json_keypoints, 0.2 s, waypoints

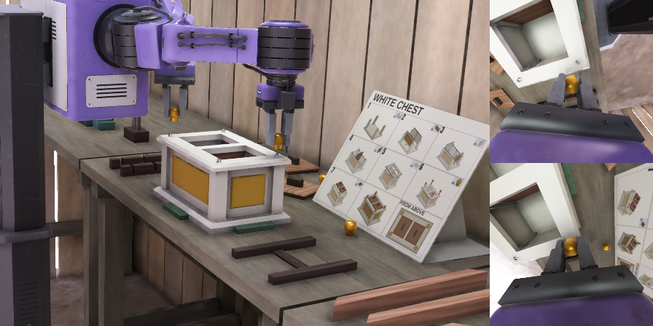R 420 -210 1007, 0 0 -100, 98 -19 0, 26. L 300 62 1022, 1 -1 -100, -87 50 -1, 26. Base. Camera -564 -1666 1417, 51 82 -26, 86 -52 5
{"right": {"points": [420.2, -209.1, 1127.2, 397.7, -205.2, 1007.1, 443.1, -213.9, 1007.2]}, "left": {"points": [299.7, 62.5, 1142.0, 280.3, 73.2, 1021.8, 320.5, 50.2, 1022.2]}, "base": [0.0, 0.0, 0.000]}

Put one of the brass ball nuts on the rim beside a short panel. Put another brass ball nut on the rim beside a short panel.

{"right": {"points": [419.3, -209.0, 1126.3, 401.9, -205.7, 1006.2, 437.6, -212.7, 1006.4]}, "left": {"points": [280.1, 45.7, 1128.9, 263.5, 51.8, 1008.8, 296.8, 36.8, 1009.0]}}
